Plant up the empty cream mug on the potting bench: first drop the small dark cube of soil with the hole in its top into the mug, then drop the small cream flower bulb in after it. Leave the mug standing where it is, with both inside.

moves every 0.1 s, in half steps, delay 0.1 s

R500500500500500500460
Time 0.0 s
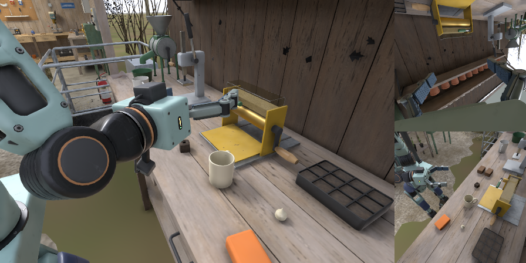C530 R499537350549507587413511548138e418459302

R497510512491492496460
R493524532477478492460
R490534548466468487460
R489542556458462482470
R486544557456462481500
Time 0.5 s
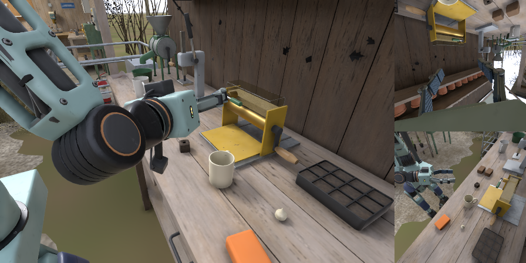C530 R498543358533521592407525528092e420460303

R486544557456462481500
R486546557454460480500
R486546557455460478500
R486546557458462477500
R486546557456462476500
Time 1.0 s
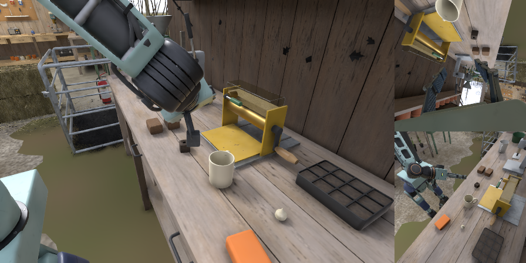C530 R494556374506555583414545477084e422460307

R486546557457462475500
R483548558457462473500
R482548556460462472500
R482548556461462470500
R482548557463462471500
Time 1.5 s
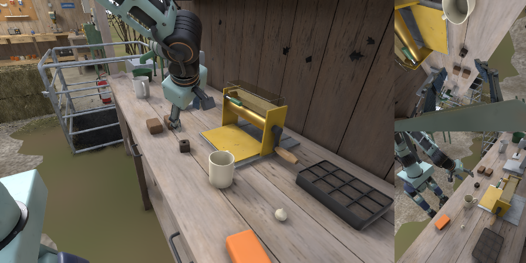C530 R490569390498583555443544431084e426462316

R482548557463460469500
R482550557464460467500
R482550557465460465500
R480550557466460463500
R477550558468460464500
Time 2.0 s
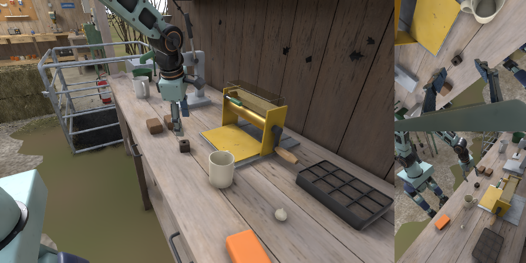C530 R484583406510596524487526404084e429466332

R477550558470466468500
R478550556475474472500
R480544550482480477500
R484534537489488484500
R489520521495494491500
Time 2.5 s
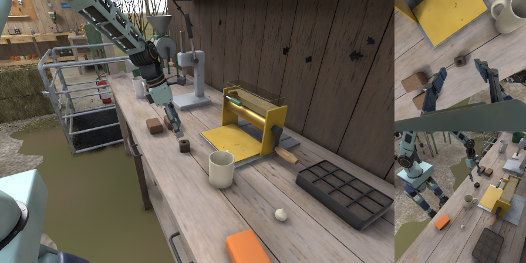C530 R478596422532595507517501402084e422476357

R497508507
hold
R501500498
hold
R503512497
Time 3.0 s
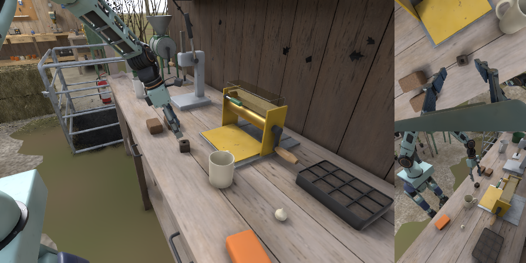C530 R478597423533594506518500402084e421477358

R509528495
R513542495
R517548496
R517548496
R515540500
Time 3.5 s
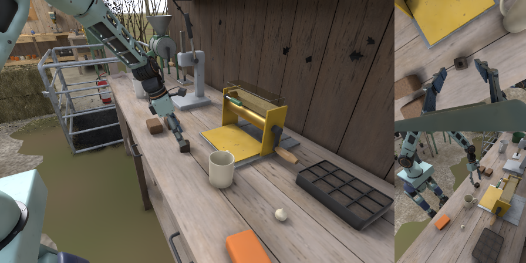C530 R481607422533594506518500402084e424480362

R513532501
R509526500
R506514501
hold
R500500500
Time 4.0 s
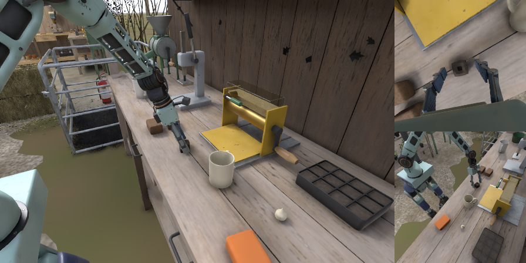C530 R483614422533594506518500402084e426485366

hold
R500500500500500500460
R500500500500500500460
R500500500500500500460
R500500500500500500463
hold
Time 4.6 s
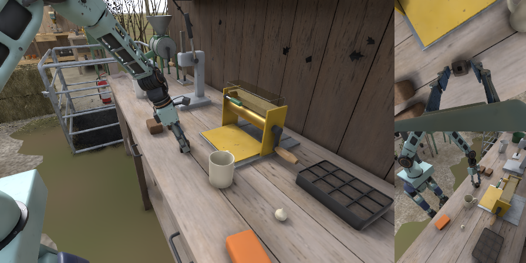C530 R483614422533594506518500402056e426485366

hold
hold
hold
R500478500
R500454500
R502430494500498500500
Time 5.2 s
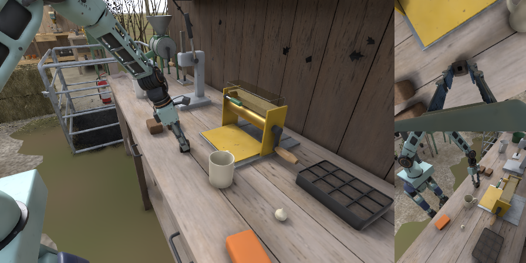C530 R483612422533594506518500402040e426484365

R507418490
R517414477500496500500
R527416464500494500500
R536432448499492502500
R546450435497492501500
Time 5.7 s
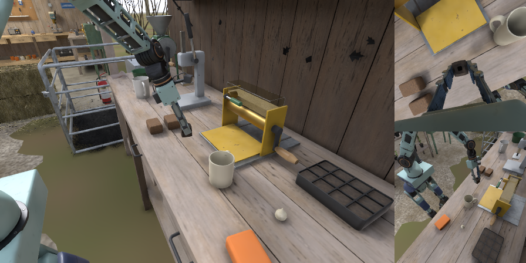C530 R487591417533594508522501402040e425473352

R552468426500490500500
R554482421500490500500
R557494420500492500500
R556502422497492501500
R554504421497494501500
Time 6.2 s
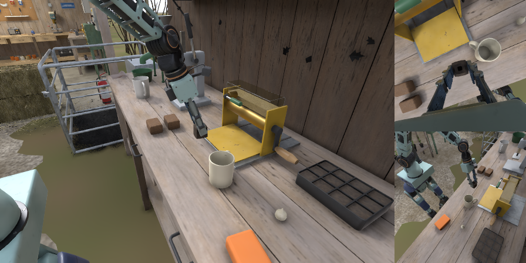C530 R501583397532594511530501405040e428468337

R552502426500496500500
R545504437500496500500
R536508448
R524516465
R512522481
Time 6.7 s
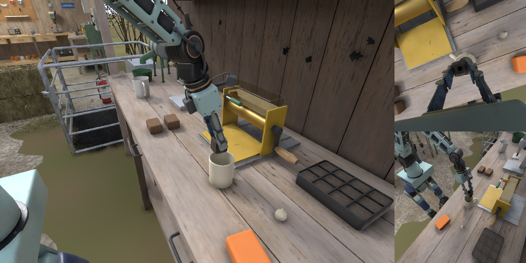C530 R514584378530595512534500406040e434467329

R505516493498500499500
hold
R500498500
hold
R500500500
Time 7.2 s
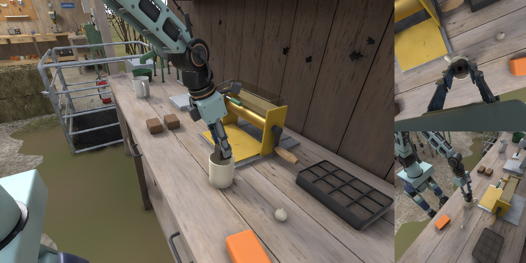C530 R515588376531595511534500406040e436468329

R497510503
R496522505
R497524503
R500520500
R500510500
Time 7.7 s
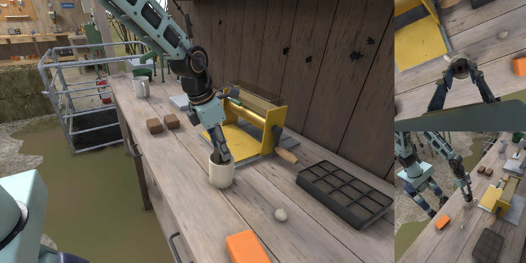C530 R515592376531595511534500406040e437469331

hold
hold
hold
R500500500500500500510
hold
hold
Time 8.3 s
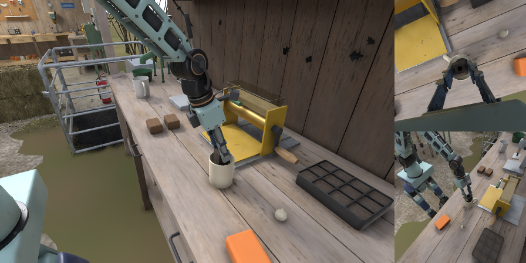C530 R515593377531595511534500406045e437470331

hold
hold
hold
hold
hold
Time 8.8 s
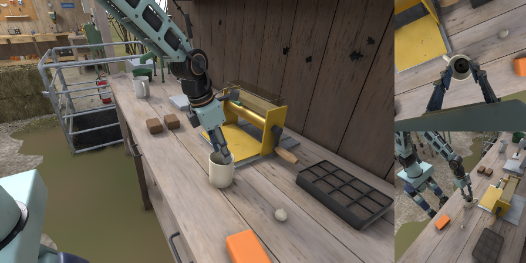C530 R515593377531595511534500406050e437470331

R502480494500500500522
R508464486
R524468465501502498500
R543488442501506498500
R553504427500508500500
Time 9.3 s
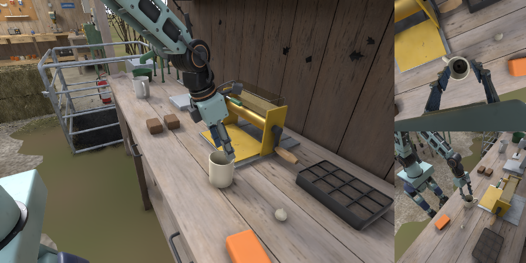C530 R518587371532594511533499406072e437468327

R556512422500510500500
R556516422501510498500
R555518424501510498500
R554520425501510498500
R552524431501508498500
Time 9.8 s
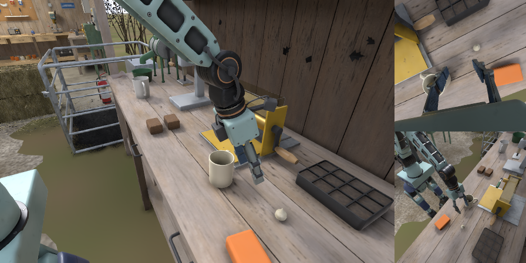C530 R532590352533594509525500403072e444471321

R550528441499506497500
R541532455499504497500
R532532472
R521528487
R508518497
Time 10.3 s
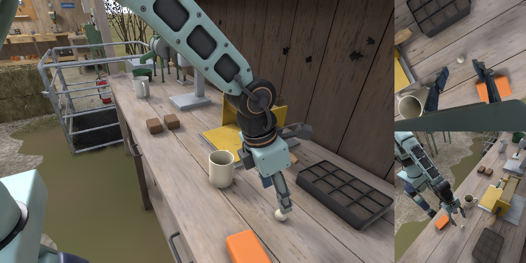C530 R545599338534594507521500402072e455478316

R502506501
hold
R500500500500502500500
hold
hold
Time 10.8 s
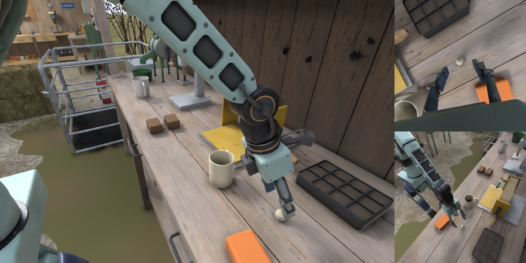C530 R545600338534594507520500402072e456478317

R506516502
R510534507
R514548508
R515550506
R515544505
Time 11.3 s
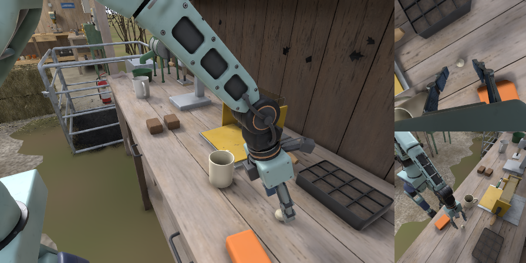C530 R547607339534594507520500402072e460482318

R513536506
R509528504
R507520503
R504512500
hold
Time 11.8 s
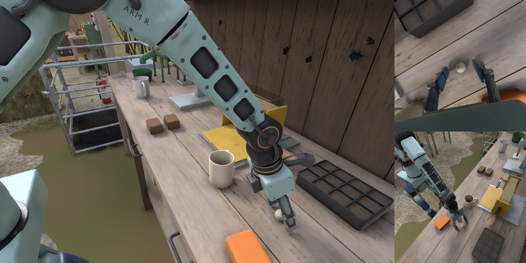C530 R551616340534594507520500402072e466489320

hold
hold
R500498500500500500460
R500500500500500500460
R500500500500500500460
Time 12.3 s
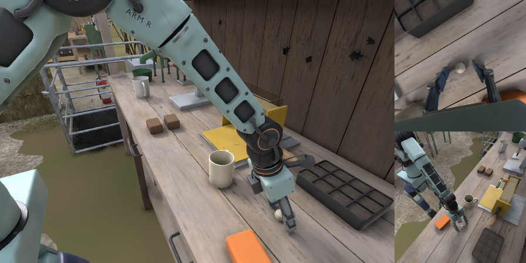C530 R551617340534594507520500402068e466489320

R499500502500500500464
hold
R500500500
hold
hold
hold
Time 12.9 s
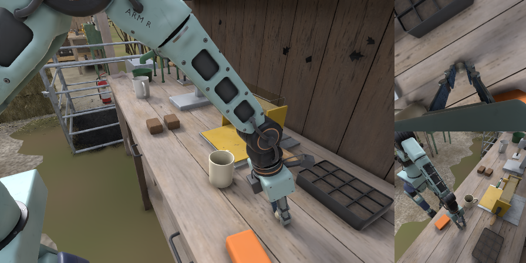C530 R551617340534594507520500402028e466489320

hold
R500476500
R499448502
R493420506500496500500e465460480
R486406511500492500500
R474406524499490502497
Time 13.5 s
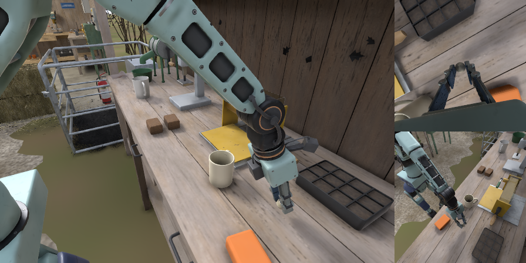C530 R550604341534594508522500402029e461484318

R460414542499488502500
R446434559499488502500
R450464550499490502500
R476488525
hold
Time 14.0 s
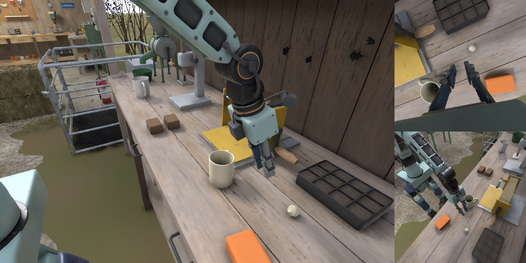C530 R538586352533594510531499405026e447472318

hold
hold
R512514492500502500540
R528530481500502500540
R542546473501504498540
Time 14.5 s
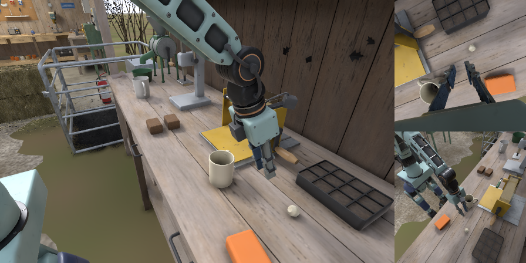C530 R542590350533594510531500405039e450474318

R549556467501506498533
R553558468501508498500
R553560468501508498500
R545560476501508498500
R533556488501506498500
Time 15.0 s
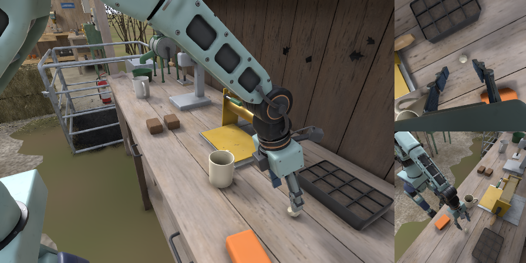C530 R554604342534594509525500403072e461484317

R522548499501504498500
R519540502
R514532502499502497500
R508524501
R504512502501502498500
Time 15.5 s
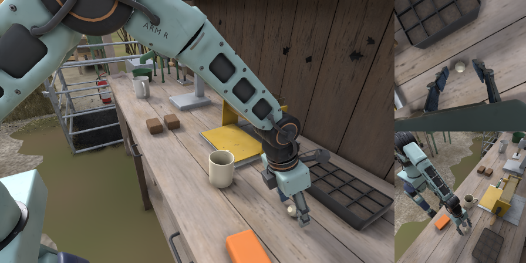C530 R560616342535593508522500402072e469493319

hold
hold
hold
R499500502500500500460
R500500500500500500460
R500500500500500500460
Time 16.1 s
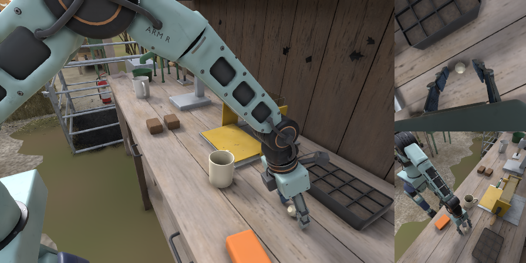C530 R560617342536593508521500402072e470494320

R500500500500500500462
hold
hold
hold
hold
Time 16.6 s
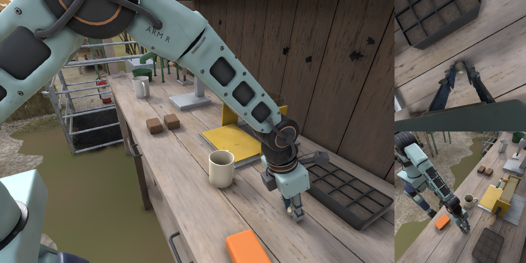C530 R560617342536593508521500402028e470494320

R500478500
R500452500
R494426504500498500500
R488414508499496502500
R477410518499492502500
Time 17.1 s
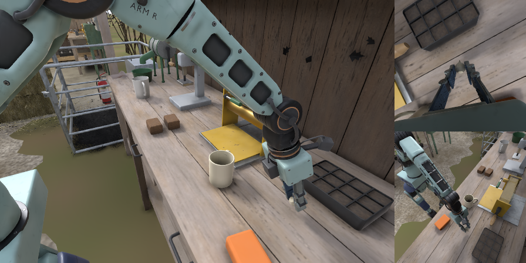C530 R559605343536593508522500402028e466489319

R464416528499490502500
R446432540499490502500
R432450551499488502500
R424472559499488502500
R421486562498488504500
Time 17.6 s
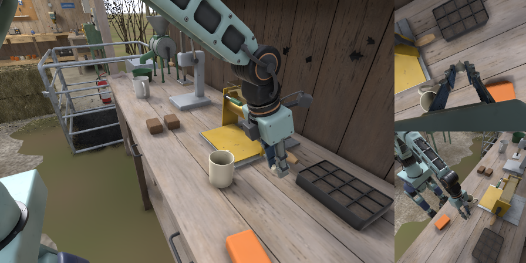C530 R545586353534594511532500405028e452476319

R418498563498488504500
R418502563501488503500
R421504562501488503500
R425504557499490502500
R438516547499494502500
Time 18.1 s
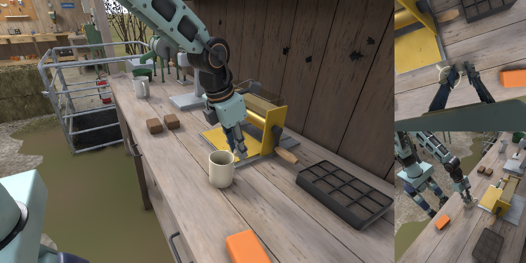C530 R521586371531594514542500409028e438468324

R452528536
R473534521
R490532509
R497520501
hold
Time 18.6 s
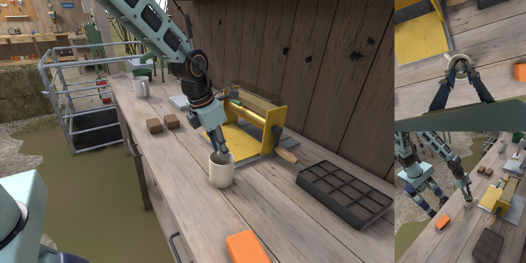C530 R514593376530594514543500410028e438469328

hold
hold
hold
R500500500500500500509
hold
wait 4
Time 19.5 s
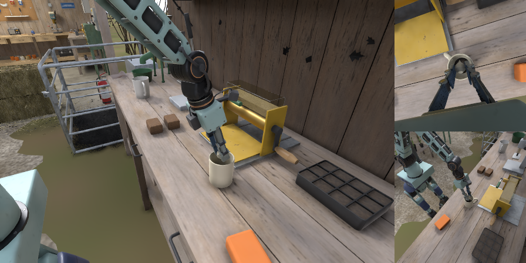C530 R514593376530594514543500410030e438469329

hold
hold
hold
hold
hold
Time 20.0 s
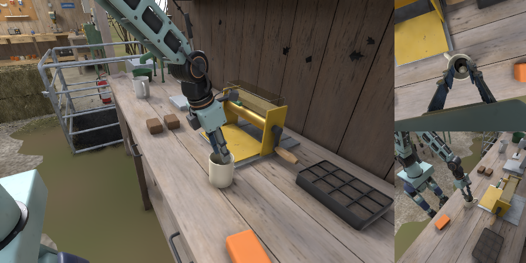C530 R514593376530594514543500410037e438469329

R500482500500500500535
R500462500
R500444500
R500436500
R500436500
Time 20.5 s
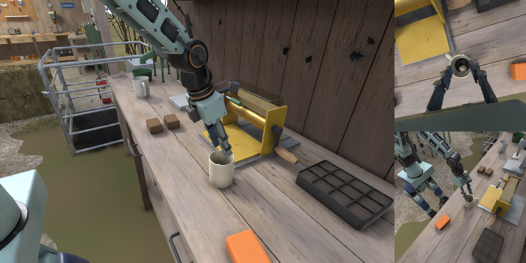C530 R514584376530594514543500410062e433466325

R500442500
R500454500
R500466500
R500480500
hold
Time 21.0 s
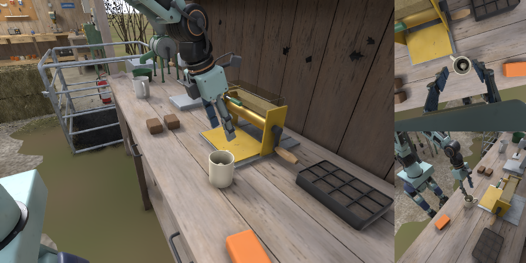C530 R514571377530594514543500410072e429464323

hold
hold
hold
hold
hold
